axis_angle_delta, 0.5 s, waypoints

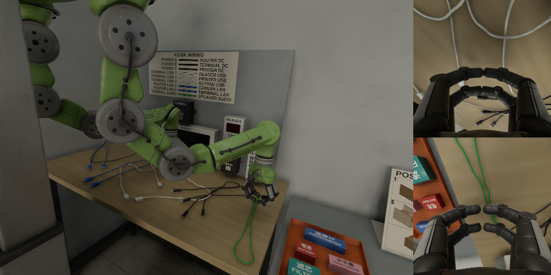R 414 -453 923, 5 0 -100, 17 99 0, 3, tips 19 -9 131, 18 10 130, -18 9 131, -18 -9 130. L 473 -8 919, -3 -4 -100, 77 -64 0, 0, tips 19 9 129, 18 -6 128, -18 -7 129, -18 7 129. Base. Camera -247 -581 1336, 85 46 -28, 49 -87 6

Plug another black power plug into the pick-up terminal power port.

right position: 0.0 0.0 0.0; gripper: 0.3; thumb: 0.0 0.0 0.0; index: 0.0 0.0 0.0; middle: 0.0 0.0 0.0; ring: 0.0 0.0 0.0
left position: -3.0 -3.8 -0.3; rotation: 0.01 0.00 -1.00 51.4; gripper: 0.6; thumb: 0.0 0.4 0.1; index: 0.0 -0.7 0.2; middle: 0.0 -0.5 0.1; ring: 0.0 0.5 0.2
base: 0.0 0.0 0.0
